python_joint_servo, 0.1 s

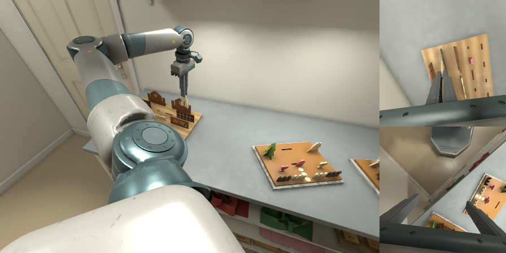R joints 104 17 -84 89 -77 100 -106, 601 -25 300, 0 0 -100, 0 100 0, 128. L joints 71 108 -70 99 -84 91 -62, 305 740 183, -1 1 -100, -80 -60 0, 5. Torso joints 755. Base. Head 69 43. Camera 84 80 605, 26 68 -68, 93 -36 0
right.servo_j([1.815, 0.302, -1.469, 1.560, -1.337, 1.743, -1.850])
right.gripper.move(0.128)
left.servo_j([1.244, 1.890, -1.222, 1.728, -1.475, 1.593, -1.074])
left.gripper.move(0.005)
torso.move(0.755)
base.move(0.000, 0.000, 0.000)
head.move(1.205, 0.751)

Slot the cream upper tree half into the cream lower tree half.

right.servo_j([1.816, 0.303, -1.469, 1.561, -1.336, 1.743, -1.849])
left.servo_j([1.234, 1.787, -1.158, 1.797, -1.488, 1.630, -0.991])
left.gripper.move(0.000)
